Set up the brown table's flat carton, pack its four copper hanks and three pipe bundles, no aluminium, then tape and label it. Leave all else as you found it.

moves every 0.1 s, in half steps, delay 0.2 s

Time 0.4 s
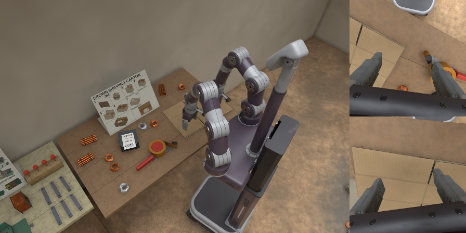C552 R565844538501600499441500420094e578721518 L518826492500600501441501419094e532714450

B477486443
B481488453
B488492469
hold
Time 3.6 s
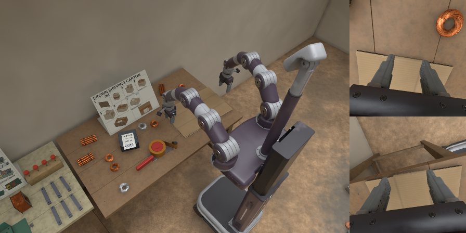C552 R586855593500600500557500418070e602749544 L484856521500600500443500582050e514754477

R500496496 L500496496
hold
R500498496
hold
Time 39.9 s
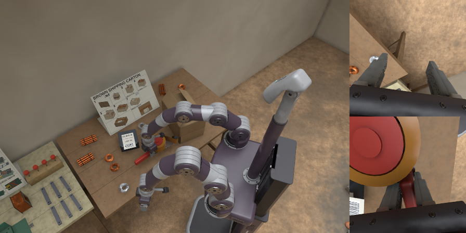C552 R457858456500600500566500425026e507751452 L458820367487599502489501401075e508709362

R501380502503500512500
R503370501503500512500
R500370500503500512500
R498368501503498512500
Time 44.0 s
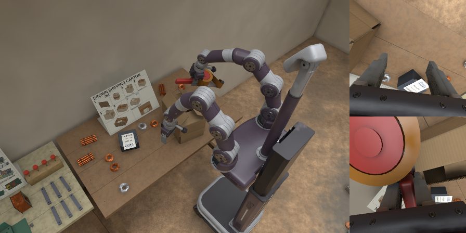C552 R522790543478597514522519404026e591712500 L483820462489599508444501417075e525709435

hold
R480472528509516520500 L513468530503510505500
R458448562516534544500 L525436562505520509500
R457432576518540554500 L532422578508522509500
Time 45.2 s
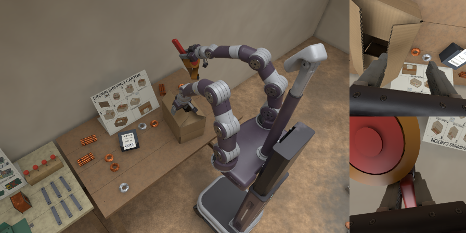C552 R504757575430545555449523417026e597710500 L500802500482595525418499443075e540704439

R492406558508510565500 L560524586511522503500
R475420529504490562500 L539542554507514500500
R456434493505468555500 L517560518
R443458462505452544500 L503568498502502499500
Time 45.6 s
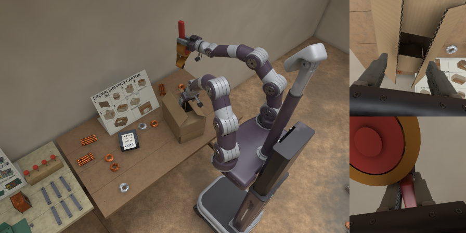C552 R501739588423506563436499423026e596713505 L512806519483593533410499457075e542708449

R438478439507440531500 L501568495
R445508426511434514500 L501560495
R455530420518432503500 L503552494502500499500
R470550418526434496500 L502532496
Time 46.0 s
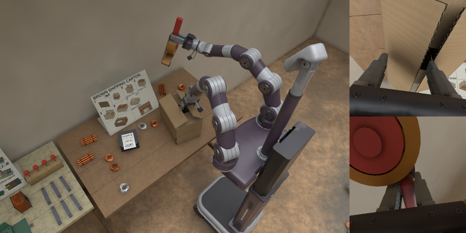C552 R490732582409482537465485407026e590720513 L513818520484593534409499458075e540714457

R483564420532436491500
R498582425537440488500 L501512495
R511590436542444489500
R522592447549448492500
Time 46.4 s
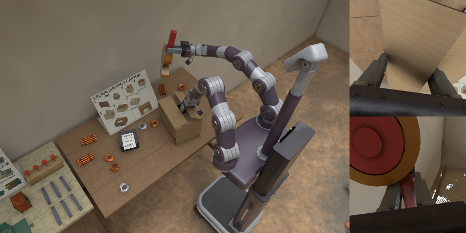C552 R483744563403484481519504402026e584731523 L513824520484592535409500458075e538717460

R527588459550454494500
R521556476531472498500
R510520489512488500500
hold
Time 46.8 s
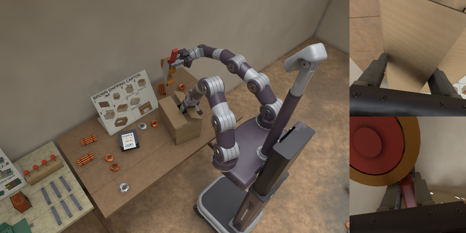C552 R487764553416502447552530420026e580744532 L513824520485592535409501458075e539717460

R501496497
R501496497501500502500
L499512494
L499514494
hold
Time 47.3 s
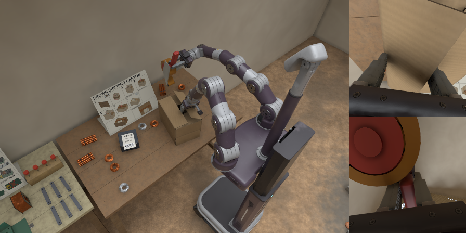C552 R488765553417503444554532422026e579747533 L513824520485592535409501458075e539717460

R499498498
hold
hold
hold
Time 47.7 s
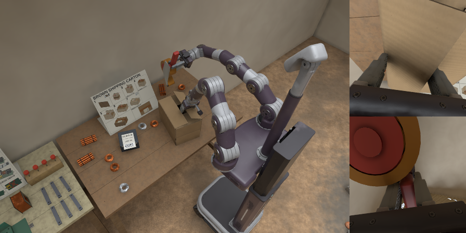C552 R488765553417503444554532422026e579747533 L513824520485592535409501458075e538717460

L499476494
R502496499501500502500 L499440494
L498416497
L501418497
L501446497
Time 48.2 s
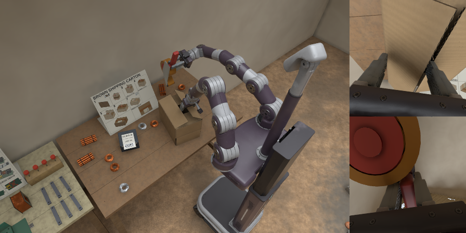C552 R488765553417503444554532422026e579747533 L513819520485593534409500458075e540714457

hold
hold
R501498497501500502500
hold
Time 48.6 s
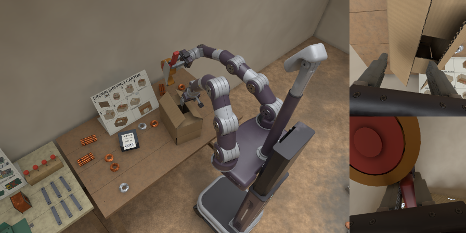C552 R488764553417502444553532422026e579747533 L513807520484593534409500458075e542709451

hold
hold
hold
L503498498
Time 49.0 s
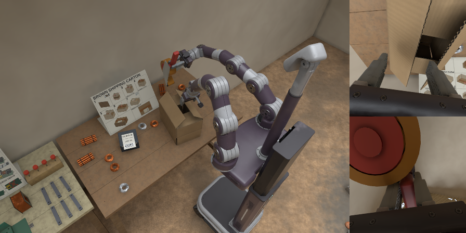C552 R488765553417502444553532422026e579747533 L513808520484593534409500458075e542709451

hold
hold
hold
L501478497500500500519
L501462497
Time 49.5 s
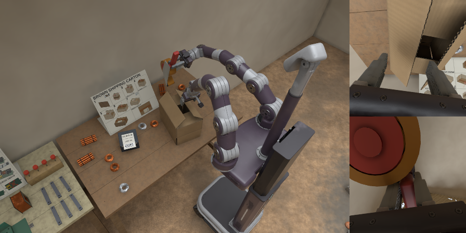C552 R488765553417502444553532422026e579747533 L513808520484593534409500458075e542709451

L502470499
hold
hold
hold
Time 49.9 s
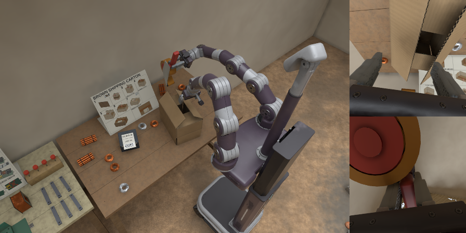C552 R488765553417502444553532422026e579747533 L513802520484593534409500458094e543708449

L501498497
hold
hold
hold
hold
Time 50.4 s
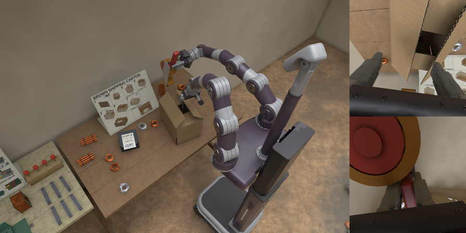C552 R488765553417502444553532422026e579747533 L513802520484593534409500458094e543708449

B500504497
B499516487
B499532475
B500544467
B500548465
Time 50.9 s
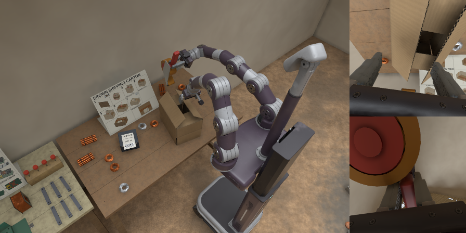C552 R489765554416502446552532421026e579747531 L513803520485593534409500460094e542708448

B499544467
B499532476
B500515488
hold
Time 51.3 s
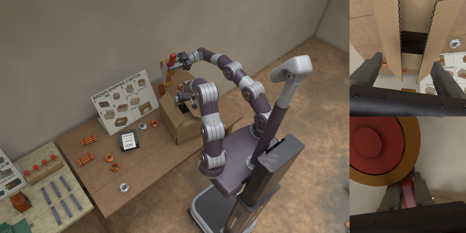C552 R484765549411503454544532416026e574747520 L506803514489593536405501469094e529708441

hold
hold
hold
hold
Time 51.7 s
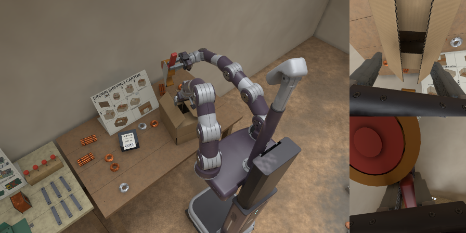C552 R486765551410502456542532415026e574747519 L507803515489593536404500471094e527708440

hold
hold
hold
L502534492
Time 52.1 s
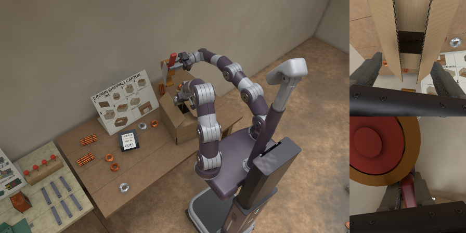C552 R485765550410502456542532415026e574747518 L506802514489593536404500471094e526708440

L503570485500500500487
L502580487
L502570492501500502489
L501560495
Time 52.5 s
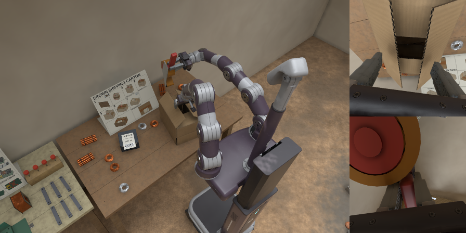C552 R486765550410502456542532415026e574747518 L506808514489593536404500471094e526710443

L503556494
L501536495
hold
hold
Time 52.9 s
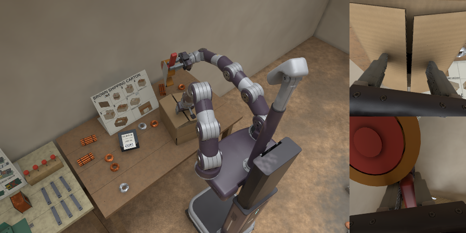C552 R486765550410502456542532415026e574747518 L506823513488592536404500471074e524716450

L501506495
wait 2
L501508495
L501512495
hold
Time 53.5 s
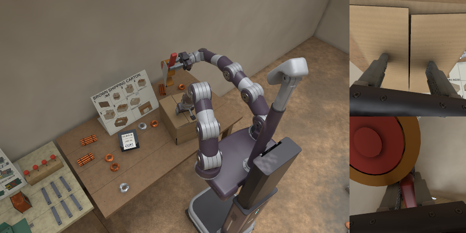C552 R486765550410502456542532415026e574747518 L506824513488592537404500471074e524716451

L501510495
hold
hold
hold
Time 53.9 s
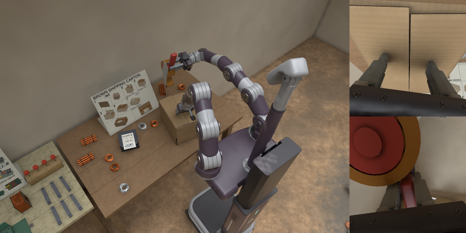C552 R486765550410502456542532415026e574747518 L506825513488592537404500471074e524717451

R501538495 L501508495
R504580491 L501510495
R502598492500498500500 L501512495
R501590495 L501512495
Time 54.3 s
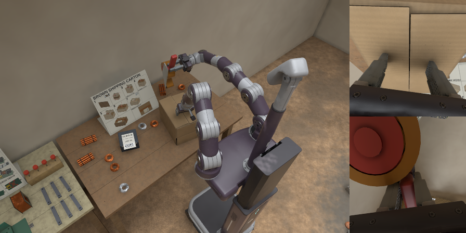C552 R486771550410502456542533415026e573748519 L506825513488592537404500471074e524717451

R501582495 L501512495
R501570497497500499500 L501512495
R498548501490500494500
R498528504483502491500 L500514493
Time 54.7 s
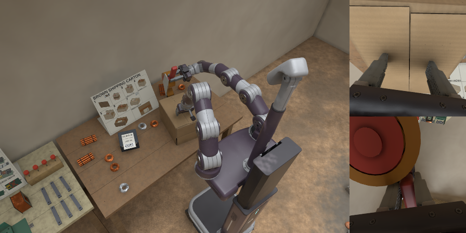C552 R486788549411502455543533416026e572759521 L506826513489592537404500471074e524717451

R499510503490502494500
hold
hold
R501496495
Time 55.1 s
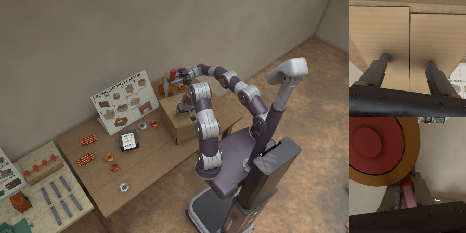C552 R486796550410502456544524413026e571765522 L506826513489592537404500471074e524717451

hold
R505496488
R508496482
R507496484
R505496488
hold
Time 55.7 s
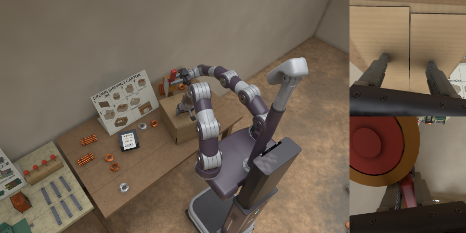C552 R486796549410502456543525413027e571763522 L506826513489592537404500471074e524717451

hold
R500496496485496495500
R501492497478496494500
R502476492 L500514496497500499500
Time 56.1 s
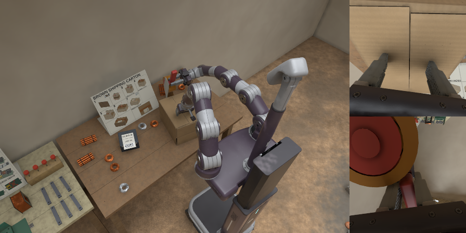C552 R487796548410502456543524413027e571762521 L506826513489592537404500471074e524717451

R505458488
R507448484499498498500
R507448484500498500500
R505460485501498502500
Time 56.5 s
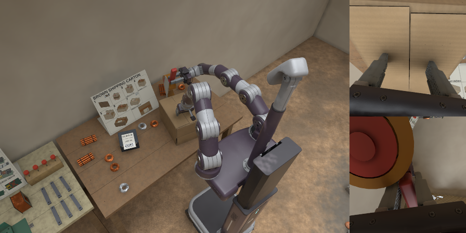C552 R487790548410501455544519412029e572760521 L506826513489592537404500471074e524717452

R504472486504498502500
R505478488506500503500
R505482488508500505500
R508488482506498503500
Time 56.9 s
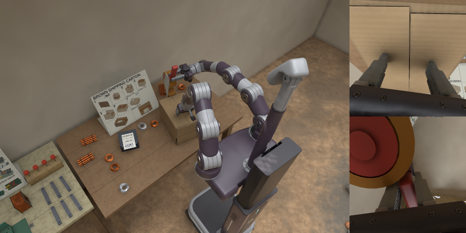C552 R488783546411501455544523413028e573753519 L506826513489592537404500471074e524718452

R513496474503498501500
R516502468
R519504461
R523504452
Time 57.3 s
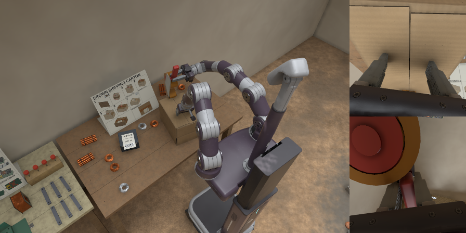C552 R490781542411501455543528414026e574748517 L506826513489592537404500471074e523718452

R526504445
R528504442499498498500
R528504444
R516504465
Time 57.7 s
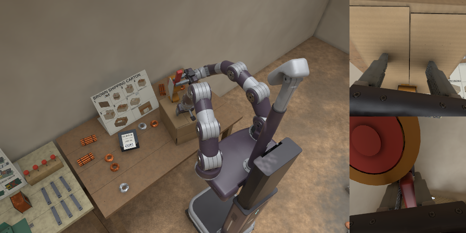C552 R495781532410500456543529414026e577740512 L506826513489592537404500471074e523718452

hold
hold
R500504500
L498510492497500499492
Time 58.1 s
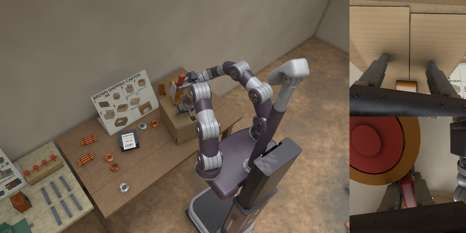C552 R498781526411501455543529415026e579735508 L506826513489592537404500471074e523718452

L487494487497498495500
L474480480497494488463
L460476475499490475500
L453484467499488463464
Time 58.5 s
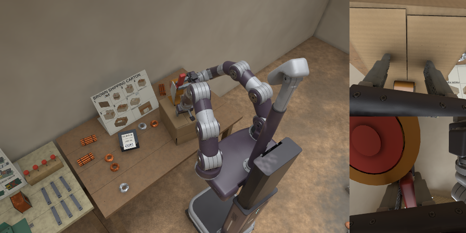C552 R498781526411500455544528415026e579735508 L505825511491593535405502470051e523717451

L451492468502488457500
L451496471501486455500
L462504478500488465500
L480520486
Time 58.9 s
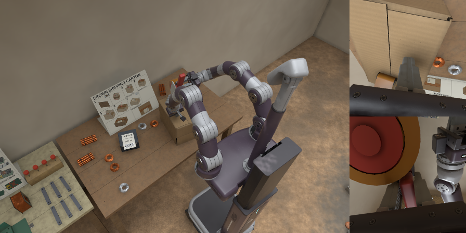C552 R498781526411501455543529415026e579735508 L495822505513592536412528462000e513717445

L494522494501500497500
L501512497
hold
L501500497
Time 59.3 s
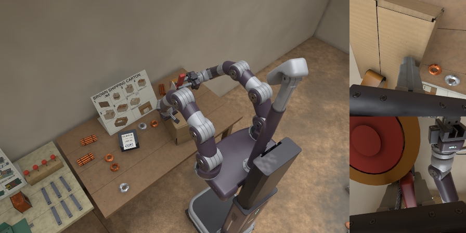C552 R498781526411501455543528415026e579735508 L490825503523590537417538459000e504721445

hold
L501504497
L501508497
L501510497
L502510499
L502510499
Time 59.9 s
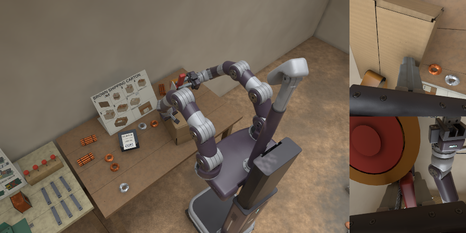C552 R498781526411500455543529415026e579735508 L490826503522590537417537459000e504721445

hold
hold
R515508470505500501500
R530510441515500505500 L502512499
R538512427516500507500
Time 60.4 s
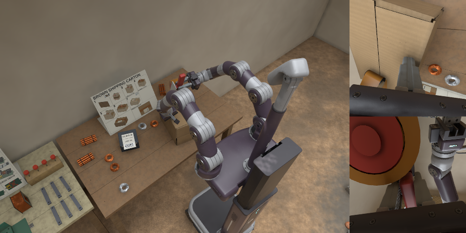C552 R498781526411500455543529415026e579735508 L490826503522590537417537459000e504722446

R535512426515498505500
R535514429515498505500
R535516429513498506500 L502514499
R536516428513496506500
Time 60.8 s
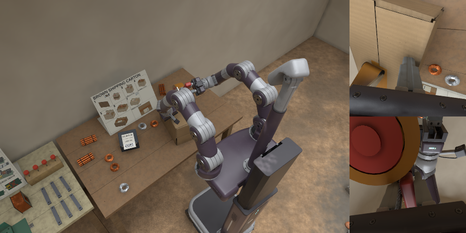C552 R504782514410500456540541418026e583729501 L490826503522590537417537459000e504722446

R536516428512496505500
R535518429512498505500
R535520429513498506500
R536520428513498506500
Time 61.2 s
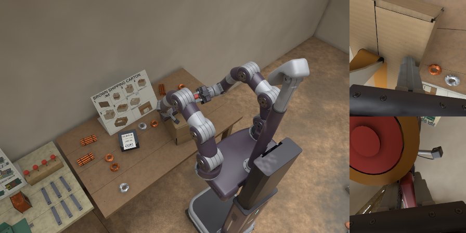C552 R513784497410500456537555425026e586725493 L490826503522590538417538459000e504722446

R535518429512498505500
R535520429512498505500
R534522431515498505500
R536522430515498505500e496504486
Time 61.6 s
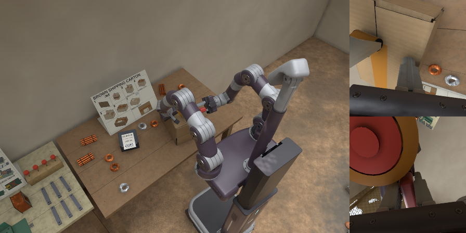C552 R520787482410500456533567433027e589724487 L490826503522590537417538459000e504722446

R535520433512498505500
R528510442505498501500
R521502453
R514496469494498497500
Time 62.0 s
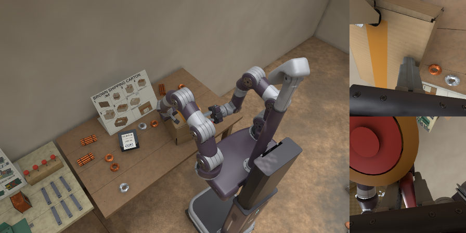C552 R528791467410500456528577443027e590724483 L490826503522590538417538459000e504721446

R508492482495498499500
R503500494
R501510497
R499516498
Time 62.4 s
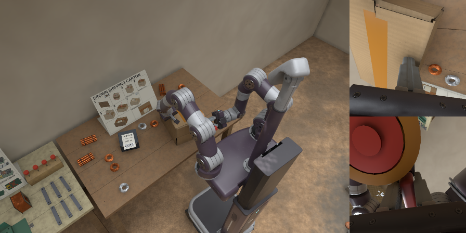C552 R532791460410501456530575441026e590723479 L490826503522590538417538459000e504722446

R500518500504500502500
R498520504513500506500
R495520508519500509500
R497508506522500510500
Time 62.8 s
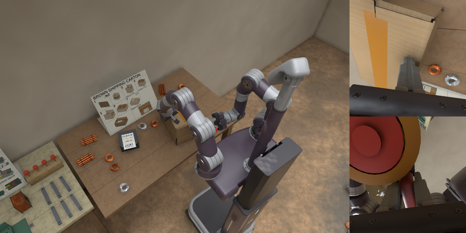C552 R532794459411501455530575441026e588726481 L490826503522590537417538459000e504721446

R499500503522500510500
R499510503519500509500
R498528504
R496538505509502504500
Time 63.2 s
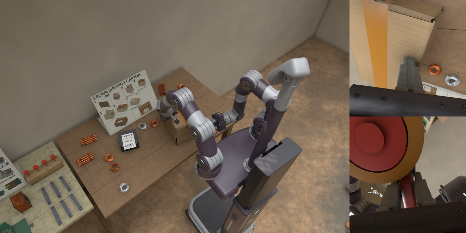C552 R532797460411501455526583450027e588728482 L490826503522590538417538459000e504722446

R496538505
R494518510500500500500
R492496518491500496500
R489486520487502494500
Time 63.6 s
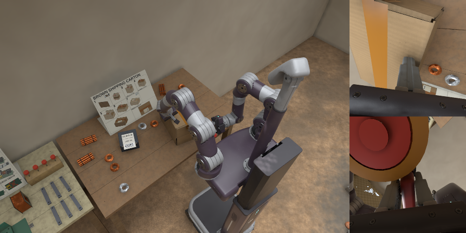C552 R531805460411501455523586455029e584736485 L490826503522590538417538459000e504722446

R489484520486502492500
R490484518484500493500
R491486517483500494500
R493486516482500492500
